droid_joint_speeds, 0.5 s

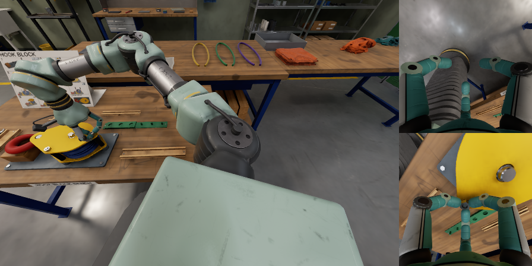R joints 103 40 -108 83 -110 98 -117, 566 -274 932, 0 0 -100, 61 -79 0, 16, tips 0 -18 132, 13 7 133, -13 8 133. L joints 130 68 -115 106 -115 122 -1, 414 410 1055, 0 -1 -100, 100 9 0, 57, tips 0 36 138, 32 -18 138, -32 -18 138. Torso joints 323. Base. Head -73 50. Camera 48 -73 1353, 18 -61 -77, -96 -29 0

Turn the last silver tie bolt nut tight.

[-0.10, 0.03, 0.19, 0.02, -0.16, 0.13, 2.00, 1.00, 0.000, 0.021, -0.010, -0.018, -0.012, -0.018, 0.020, -0.011, -0.017, 0.00, 0.00, 0.00, 0.00, 0.00, 0.00, 0.00, 0.60, 0.000, 0.000, 0.000, 0.000, 0.000, 0.000, 0.000, 0.000, 0.000, 0.000, 0.000, 0.000, 0.000, 0.00, 0.00]
